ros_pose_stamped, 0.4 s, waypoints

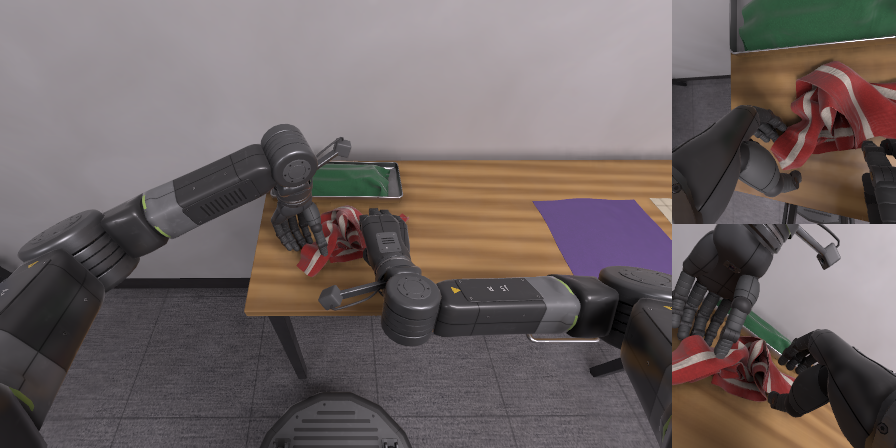R 425 -63 888, 50 5 -86, 86 8 50, 40, tips 14 19 125, 21 74 126, 4 74 126, -12 75 122, -28 77 109. L 425 41 872, -46 -35 -82, -66 -49 57, 57, tips 15 -15 124, 21 -93 125, 4 -79 125, -13 -90 121, -28 -82 109. Base. Head 0 50. Camera 88 0 1378, 61 0 -79, 0 -100 0
right_pose: {position: {x: 0.4250, y: -0.0629, z: 0.8885}, orientation: {x: 0.651, y: 0.713, z: 0.193, w: 0.174}}
right_gripper: {position: 0.0399}
right_thumb: {thumb_x: 0.0145, thumb_y: 0.0192, thumb_z: 0.1248}
right_index: {index_x: 0.0208, index_y: 0.0739, index_z: 0.1257}
right_middle: {middle_x: 0.0039, middle_y: 0.0744, middle_z: 0.1258}
right_ring: {ring_x: -0.0122, ring_y: 0.0746, ring_z: 0.1215}
right_little: {little_x: -0.0280, little_y: 0.0770, little_z: 0.1093}
left_pose: {position: {x: 0.4249, y: 0.0411, z: 0.8719}, orientation: {x: 0.853, y: -0.427, z: -0.133, w: 0.269}}
left_gripper: {position: 0.0566}
left_thumb: {thumb_x: 0.0150, thumb_y: -0.0147, thumb_z: 0.1239}
left_index: {index_x: 0.0213, index_y: -0.0935, index_z: 0.1252}
left_middle: {middle_x: 0.0038, middle_y: -0.0792, middle_z: 0.1251}
left_ring: {ring_x: -0.0126, ring_y: -0.0903, ring_z: 0.1213}
left_little: {little_x: -0.0275, little_y: -0.0815, little_z: 0.1093}
base: {forward: 0.0000, left: 0.0000, turn_left: 0.000}
head: {pan: 0.000, tilt: 0.872}

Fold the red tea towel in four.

right_pose: {position: {x: 0.4248, y: -0.0630, z: 0.8886}, orientation: {x: 0.651, y: 0.713, z: 0.193, w: 0.174}}
right_gripper: {position: 0.0402}
right_thumb: {thumb_x: 0.0145, thumb_y: 0.0189, thumb_z: 0.1248}
right_middle: {middle_x: 0.0038, middle_y: 0.0742, middle_z: 0.1252}
right_ring: {ring_x: -0.0122, ring_y: 0.0745, ring_z: 0.1215}
right_little: {little_x: -0.0279, little_y: 0.0768, little_z: 0.1093}
left_pose: {position: {x: 0.4282, y: 0.0438, z: 0.8685}, orientation: {x: 0.853, y: -0.427, z: -0.133, w: 0.269}}
left_gripper: {position: 0.0426}
left_thumb: {thumb_x: 0.0151, thumb_y: -0.0204, thumb_z: 0.1239}
left_index: {index_x: 0.0213, index_y: -0.0829, index_z: 0.1252}
left_middle: {middle_x: 0.0038, middle_y: -0.0706, middle_z: 0.1251}
left_ring: {ring_x: -0.0126, ring_y: -0.0812, ring_z: 0.1213}
left_little: {little_x: -0.0276, little_y: -0.0727, little_z: 0.1093}
base: {forward: -0.0001, left: 0.0001, turn_left: 0.000}
